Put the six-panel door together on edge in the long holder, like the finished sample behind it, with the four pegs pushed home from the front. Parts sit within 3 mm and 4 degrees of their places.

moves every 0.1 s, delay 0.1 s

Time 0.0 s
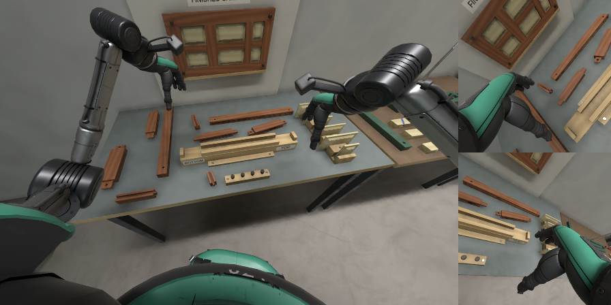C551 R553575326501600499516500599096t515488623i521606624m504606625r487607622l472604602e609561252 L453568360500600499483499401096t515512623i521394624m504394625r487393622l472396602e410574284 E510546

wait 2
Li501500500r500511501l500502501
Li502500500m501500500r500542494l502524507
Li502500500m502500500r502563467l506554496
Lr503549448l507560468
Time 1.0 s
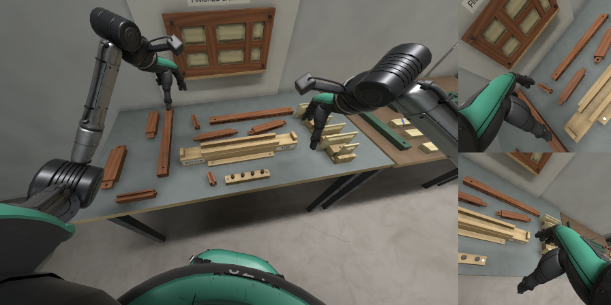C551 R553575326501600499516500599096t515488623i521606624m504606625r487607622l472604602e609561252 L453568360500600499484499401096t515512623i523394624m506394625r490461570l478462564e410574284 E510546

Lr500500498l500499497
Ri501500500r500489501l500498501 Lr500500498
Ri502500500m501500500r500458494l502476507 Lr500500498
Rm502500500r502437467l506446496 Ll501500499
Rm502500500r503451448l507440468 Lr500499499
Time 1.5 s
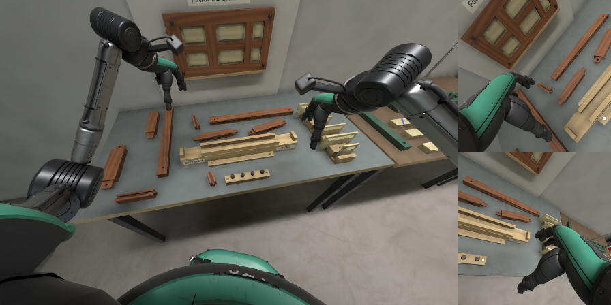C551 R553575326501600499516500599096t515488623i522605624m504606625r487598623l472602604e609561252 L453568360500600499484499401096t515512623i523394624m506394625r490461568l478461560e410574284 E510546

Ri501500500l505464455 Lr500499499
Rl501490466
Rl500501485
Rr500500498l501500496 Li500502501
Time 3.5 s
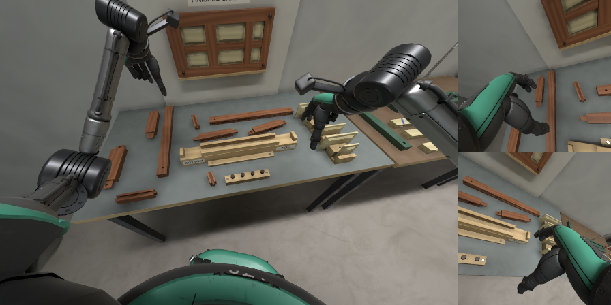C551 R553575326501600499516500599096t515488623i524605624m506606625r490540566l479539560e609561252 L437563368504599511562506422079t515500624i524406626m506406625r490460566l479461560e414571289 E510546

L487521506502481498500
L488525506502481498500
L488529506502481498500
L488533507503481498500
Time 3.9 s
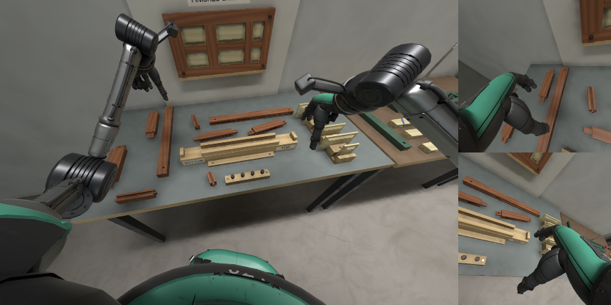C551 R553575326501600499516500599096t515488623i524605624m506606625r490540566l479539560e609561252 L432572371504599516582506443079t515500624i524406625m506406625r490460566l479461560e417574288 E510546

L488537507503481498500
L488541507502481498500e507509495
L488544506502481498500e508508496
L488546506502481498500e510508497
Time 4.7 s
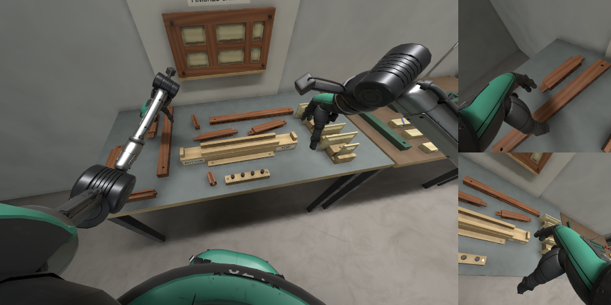C551 R553575326501600499516500599096t515488623i524605624m506606625r490540566l479539560e609561252 L421608378499597523600502497079t515500624i524406625m506406625r490460566l479461560e426582285 E510546

L492532504502486499500
L495521503502491499500
L497511502501496500500
hold
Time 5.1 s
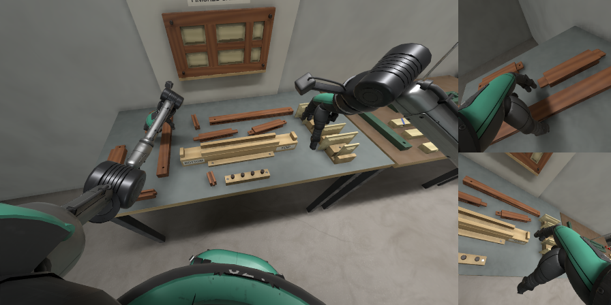C551 R553575326501600499516500599096t515488623i524605624m506606625r490540566l479539560e609561252 L417622379496597525599500517079t515500624i524406625m506406625r490460566l479461560e431581287 E510546

L500499500500500500500
hold
hold
hold
Le496498501
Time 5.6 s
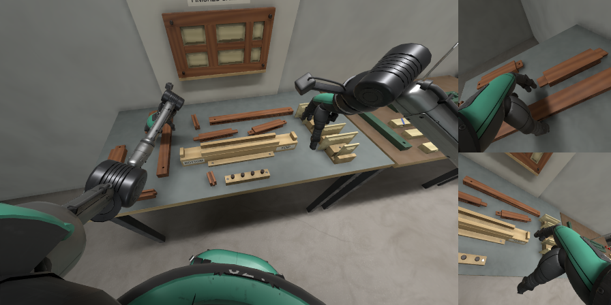C551 R553575326501600499516500599096t515488623i524605624m506606625r490540566l479539560e609561252 L417624380495597525598500519079t515500624i524406625m506406625r490460566l479461560e431580288 E510546

L500499500e489494502
Le483491504
Le481489504
Le482487505
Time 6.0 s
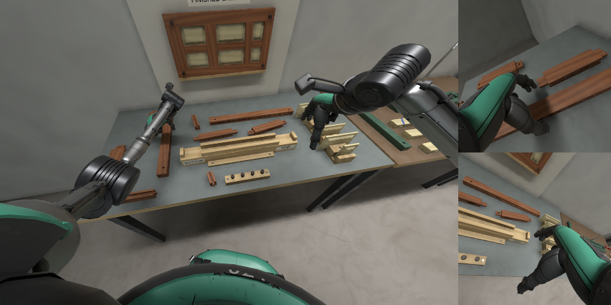C551 R553575326501600499516500599096t515488623i524605624m506606625r490540566l479539560e609561252 L417624380495597525598501519079t515500624i524406625m506406625r490460566l479461560e427578289 E510546

Le483485505
L500499500e484485505
Le486484506
Le487483506
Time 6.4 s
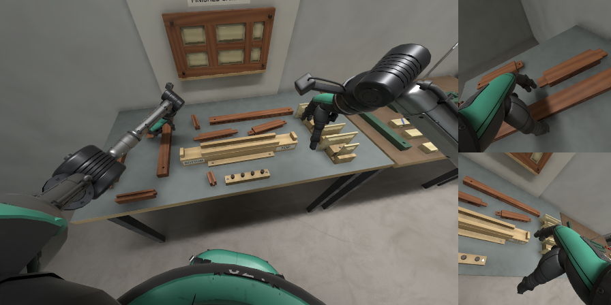C551 R553575326501600499516500599096t515488623i524605624m506606625r490540566l479539560e609561252 L417624380495597525598501519079t515500624i524406625m506406625r490460566l479461560e420572291 E510546

Le489483506
L501499500e491483506
L501499500e492482506
Le495487504
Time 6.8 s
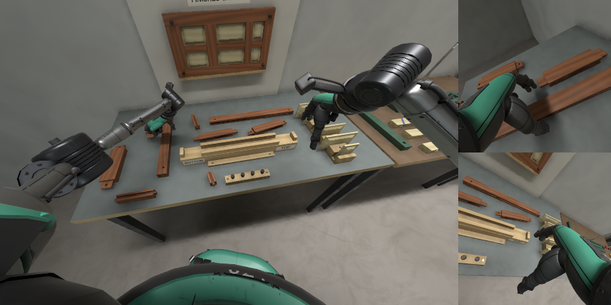C551 R553575326501600499516500599096t515488623i524605624m506606625r490540566l479539560e609561252 L417623380495597525598500519079t515500624i524406625m506406625r490460566l479461560e415565293 E510546

hold
hold
hold
L500506500t500494500i500505500m500506500
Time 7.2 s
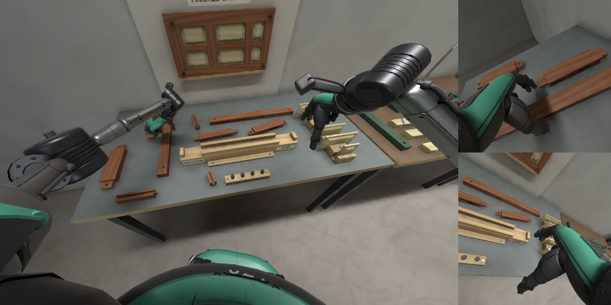C551 R553575326501600499516500599096t515488623i524605624m506606625r490540566l479539560e609561252 L417624380495597525598500519079t515500624i524406625m506406625r490460566l479461560e414562294 E510546

L500513501t500489500i500511500m500511500
L500518501t500488500i500511500m500512500
L500520501t500489500i500511500m500512500
L500518501t500489500i500512500m500512500
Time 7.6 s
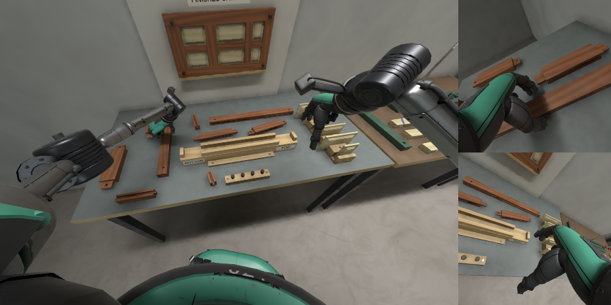C551 R553575326501600499516500599096t515488623i524605624m506606625r490540566l479539560e609561252 L417630380495597525598500519056t515489624i524417626m506418625r490460566l479461560e416563295 E510546

L501514501t500490500i500512500m501512500
L500508501t500491500i500505500m501500500
Lt500501500m500501500
Lt501489498i499506499m499507498r500500498l500500499
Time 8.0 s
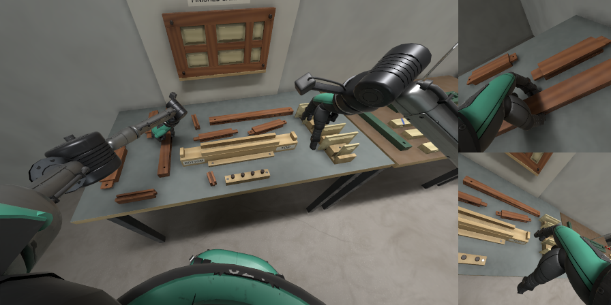C551 R553575326501600500516500599096t515488623i524605624m506606625r490540566l479539560e609561252 L417635381495597525598500519040t515480625i524426626m507425626r490460566l479461560e420565295 E510546

Lt502477494i498514497m499514496r500500497l501500497
Lt503467489i498517495m499516494r500500497
Lr500500497l501499497
Lt503466488i499519495m500517494r500500497
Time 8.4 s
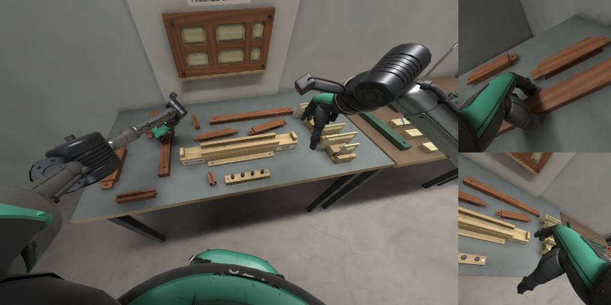C551 R553575326501600499516500599096t515488623i524605624m506606625r490540566l479539560e609561252 L417635381495597525598500518036t515479624i523428625m506428625r490460564l479461557e420565295 E510546

Lr500500497l500500498
Lr500500497l500500498
hold
Li497518495r500499497l500499498
hold
Rt500503501i500494501m500497500
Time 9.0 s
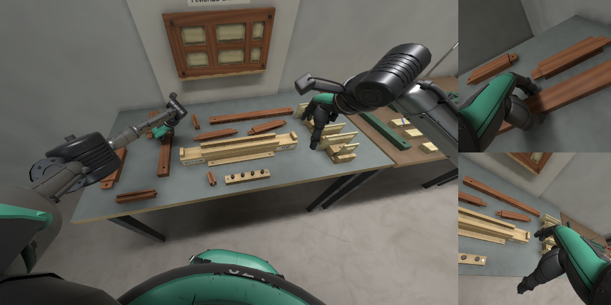C551 R553575326501600499516500599096t515488623i524605624m506606625r490540566l479539560e609561252 L417635381495597525598500519036t515479624i524429625m507428625r490460559l479460553e420565295 E510546

Rt500508501i500489501m500492500 L500496499r500499499l500499498
Rt500512501i500486500m500488500 L500492499
Rt500512500i500488500m500488500 L500484499
R500499499t500511500i500488500m500488500 L502477499500502499500r499499499
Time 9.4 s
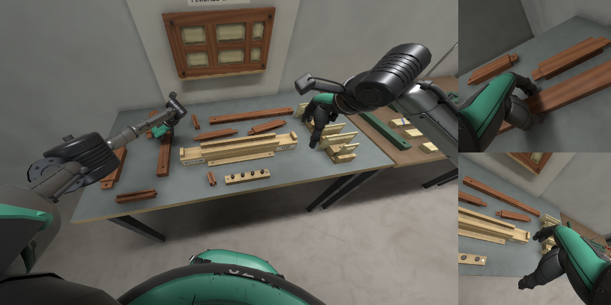C551 R553575326501600499516500599085t515496624i524593625m506598625r490540566l479539560e609561252 L417634380495597525598500519036t515479624i524428625m507428625r490459557l478458551e419565295 E510546

Rt500512500i500488500m500488500 L506469496499504496500
Rt500513500i500495500m500488500 L510466493497506493500e477488495
Rt500505500i500496500m500495500 L514468489496509490500e476487494
Rt500503500m500495500 L517471487495511488500
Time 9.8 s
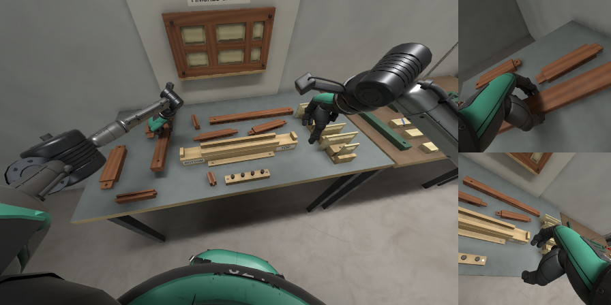C551 R553575326501600499516500599055t515511624i524580625m506582625r490540566l479539560e609561252 L419622379502597523599495514036t515479624i523428625m507428625r490458556l478458551e411561293 E510546

R495499501501498500500t500499500i500499500m500499500 L519472486494512487500
R489500502502496501500t500509499i500496499m500495499r500500499l500500499 L520473485493513486500
R479500504504493502500t500501500i500499500m500499500r499500500l500499500 L520475486493513486500
R469501506506490503500t500505500i500497500m500497500r500500499l500500499 L519478486494512486500
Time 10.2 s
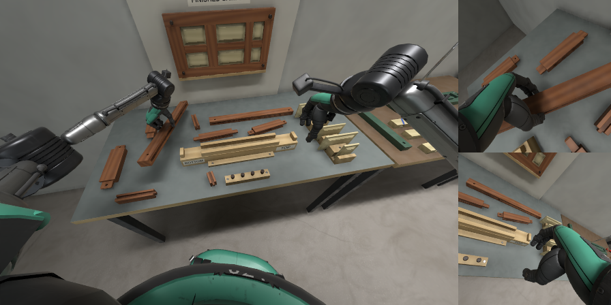C551 R551575327500600501513499599048t515515624i524577625m506578625r490540566l479539560e608562253 L428610373523596513597477498036t515479624i523428625m507428625r490458556l478458551e403558290 E510546

R461501508508488504500t500499500i500501500m500501500r500500501l500500501 L520482486494512486500
R457500508509486504500t500499500i500501500 L520484486494512486500
R456501509509485504500 L520486487494512486500
R456501509509485504500 L520488487494512486500
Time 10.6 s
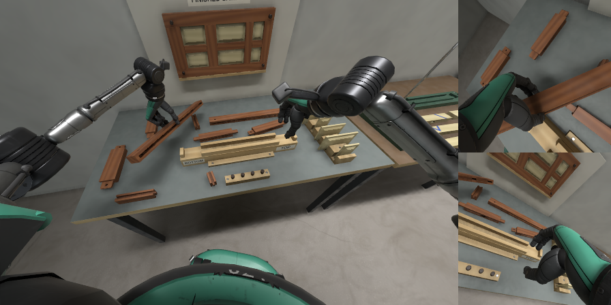C551 R535575330494599511496489599045t515517624i524577625m506577625r490540566l479539560e603566257 L438602366543590498589457484036t515479624i523428625m507428625r490458556l478458551e399556288 E510546

R456501509509485505500l500500499 L520491487494513486500
R456501510509485505500r500500499e486507509 L520494486494513487500
R456500510510485505500 L520496486494512487500
R456500510510486505500 L521498487494512486500
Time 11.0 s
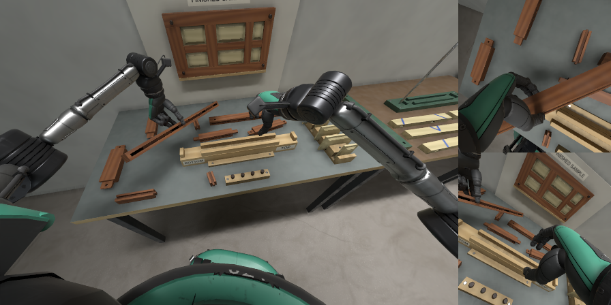C551 R515576335484597521475476594046t515516624i524577625m506578625r490540566l478539560e596570261 L447598360559579481574438474036t515479624i523428625m507428625r490458556l478458551e399557287 E510546

R457501509509486505500 L521501488494512486500
R457501510509485504500 L520504487494511487500e504505501
R457502511509485504500 L518504489495510488500e503504501
R458504511509486505500 L515503490496509490500
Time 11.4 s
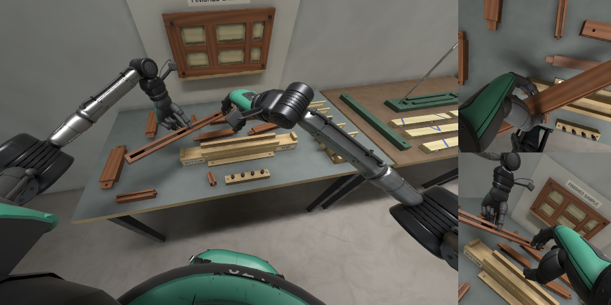C551 R496576340473592529457462582046t515516624i524577625m506578625r490540566l478539559e588572266 L457598353568563463555422469036t515479624i523428625m507428625r490458556l478458551e400559287 E510546

R464511511507490504500 L512503492497507492500
R473517511504493503500 L510502494497505494500
R483517508 L507501496498504496500
R492513505501499501500 L504500497499502497500
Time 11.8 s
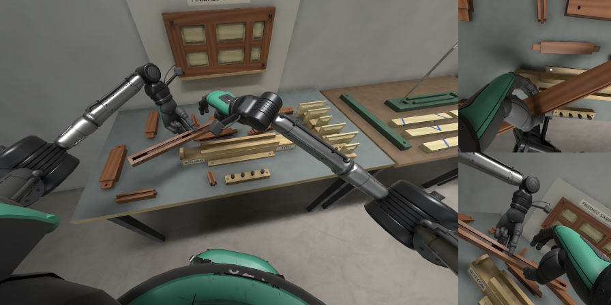C551 R480580344464587532447452570046t515516624i524577625m506578625r490540566l478539559e579575269 L463600349571552452541415468036t515479624i523428625m507428625r490458556l478458551e402561287 E510546

R498507503
R500502501
hold
L500499500
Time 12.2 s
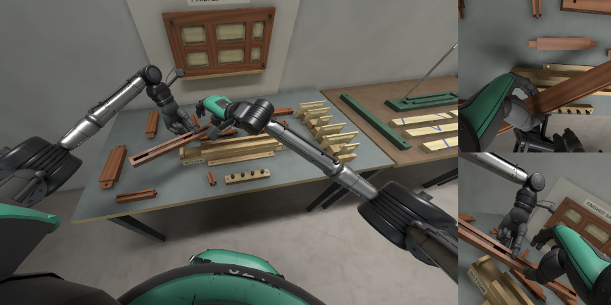C551 R477584346463587533447451569046t515516624i524577625m506578625r490540566l478539559e577576269 L464600349571549450538413468036t515479624i523428625m507428625r490458556l478458551e402562287 E510546

R500501500
R497507502 L500499500500501500500
R494514505
R493521508500501499500
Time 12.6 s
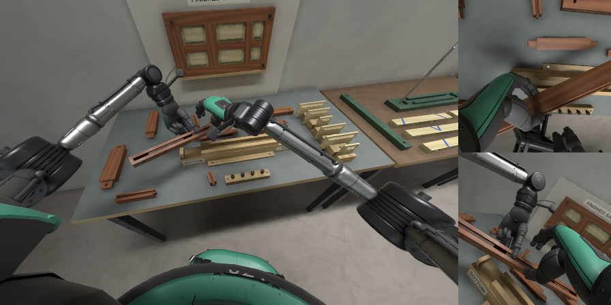C551 R477585346462587533447451569046t515516624i524577625m506578625r490540566l478539559e576576269 L464600349571550450538413468036t515479624i523428625m507428625r490458556l478458551e403562287 E510546

R492524509
R492522508
R493518506500501500500e492502500
R496510503
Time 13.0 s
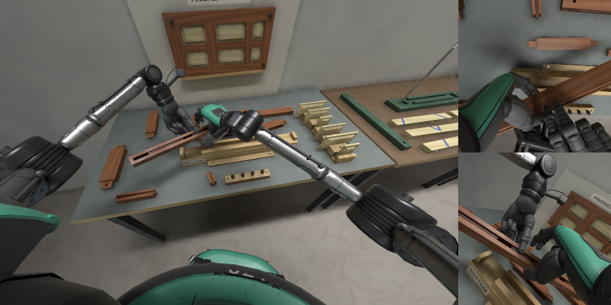C551 R473595350464587533447452569046t515516624i524577625m506578625r490540566l478539559e572579269 L464600349571550450538413468036t515479624i523428625m507428625r490458556l478458551e403562287 E510546

hold
hold
hold
hold
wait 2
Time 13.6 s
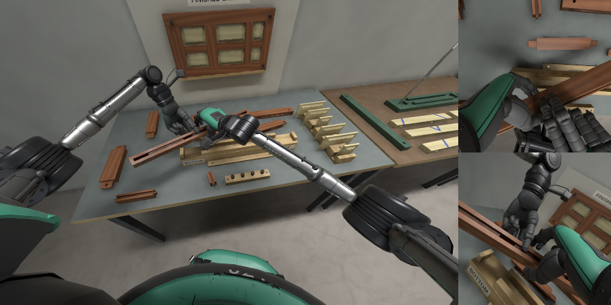C551 R472598351464587533447452570046t515516624i524577625m506578625r490540566l478539559e571579269 L464600349571550450538413468036t515479624i523428625m507428625r490458556l478458551e403562287 E510546

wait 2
Rt500505500i500495500m500495500
Rt500511500i500489500m500489500
Rt500512500i500488500m500489500
Rt500511500i500488500m500488500
Rt500502500i500495500m500495500
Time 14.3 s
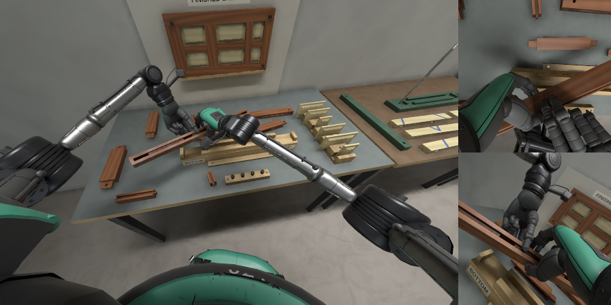C551 R472598351464587533447452570027t515525624i524567625m506568625r490540566l478539559e571579269 L464600349571550450538413468036t515479624i523428625m507428625r490458556l478458551e403562287 E510546

Ri500499500m501500500
Rt501512497i499495498m500497498r500500499l501500499
Rt502523492i498490496m500492496r500500497l501500497
Rt503529489i498486495m499488494
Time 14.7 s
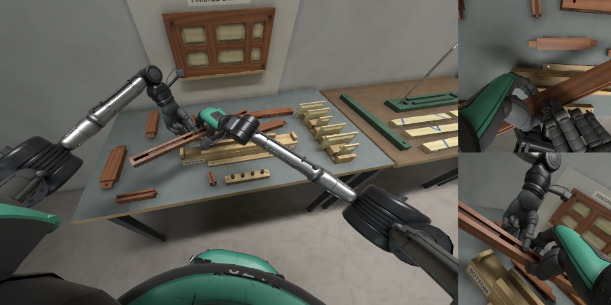C551 R473598351464587533447452570023t515527625i524564626m507565625r490540566l479539559e571579269 L464600349571550450538413468036t515479624i523428625m507428625r490458556l478458551e403562287 E510546

Rt503527490m499488495r500500497l501500497
Rt503527490i498485495m499487495r500500497
Rr500500497l501501498
Rr500500497l500500498
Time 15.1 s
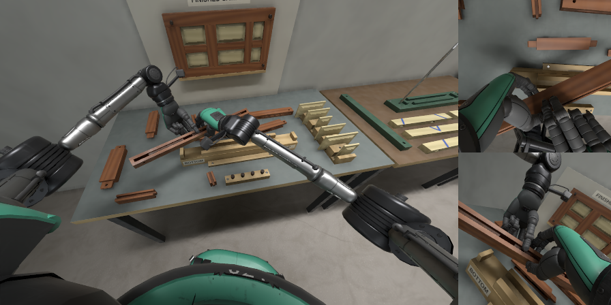C551 R472598351464587533447452570020t515529624i524564625m506564625r490540562l479539555e571579269 L464600349571550450538413468036t515479624i523428625m507428625r490458556l478458551e403562287 E510546

hold
Rr500501497l500500498
Lt502483496i499510498m499509498
Lt501500500i500501500m500501500
Rr499501499l500501499 Lt500501500i500499500m500499500
